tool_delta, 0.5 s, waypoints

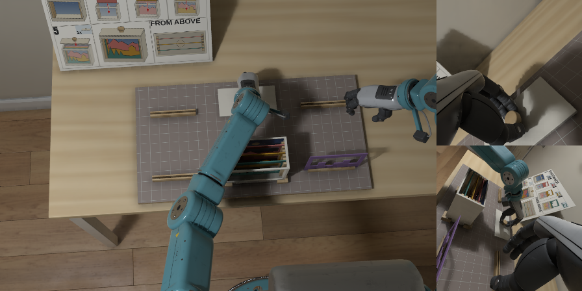R 340 1224 465, 0 100 0, -92 0 39, 40, tips 15 20 125, 21 75 126, 4 75 126. L 83 1392 572, 0 100 0, 7 0 -100, 17, tips 15 -30 124, 21 -62 125, 4 -62 125. Base. Camera 1429, 0 95 30, 100 0 0

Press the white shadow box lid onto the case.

R500500500500500500501t500500500i500500500m500500500 L500507464500500500485t501490497i499507498m500504498 B500500500
